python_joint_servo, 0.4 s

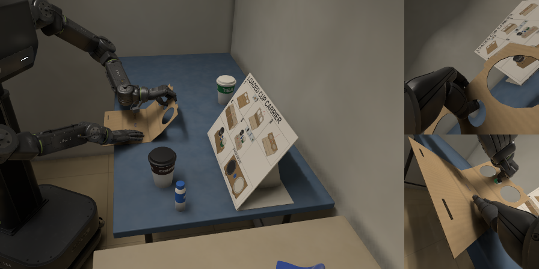R joints 46 16 -89 84 34 -25 18, 440 119 730, 10 22 -97, 41 88 24, 25, tips 47 87 63, 22 121 81, 4 129 86, -15 122 82, -33 102 73. L joints 25 49 -57 100 -44 -71 99, 573 325 858, 67 39 -63, -60 -23 -77, 0, tips 15 -30 89, 17 -38 90, 6 -39 54, -8 -34 48, -18 -34 44. Torso joints 719. Base. Camera 1059 -786 1550, -26 78 -57, 94 34 4
right.servo_j([0.811, 0.284, -1.556, 1.464, 0.601, -0.445, 0.311])
right.gripper.move(0.025)
right.move_thumb(0.047, 0.087, 0.063)
right.move_index(0.022, 0.121, 0.081)
right.move_middle(0.004, 0.129, 0.086)
right.move_ring(-0.015, 0.122, 0.082)
right.move_little(-0.033, 0.102, 0.073)
left.servo_j([0.430, 0.850, -0.997, 1.750, -0.774, -1.238, 1.727])
left.gripper.move(0.000)
left.move_thumb(0.015, -0.030, 0.089)
left.move_index(0.017, -0.038, 0.090)
left.move_middle(0.006, -0.039, 0.054)
left.move_ring(-0.008, -0.034, 0.048)
left.move_little(-0.018, -0.034, 0.044)
torso.move(0.719)
base.move(0.000, 0.000, 0.000)

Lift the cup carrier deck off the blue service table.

right.servo_j([0.826, 0.270, -1.572, 1.445, 0.628, -0.466, 0.307])
right.gripper.move(0.010)
right.move_middle(0.003, 0.118, 0.096)
right.move_ring(-0.015, 0.121, 0.082)
right.move_little(-0.033, 0.102, 0.072)
left.servo_j([0.366, 0.818, -0.899, 1.746, -0.780, -1.183, 1.681])
left.move_thumb(0.017, -0.046, 0.079)
left.move_index(0.020, -0.024, 0.078)
left.move_middle(0.006, -0.038, 0.053)
left.move_ring(-0.009, -0.036, 0.047)
left.move_little(-0.018, -0.034, 0.043)
base.move(0.000, 0.000, -0.001)
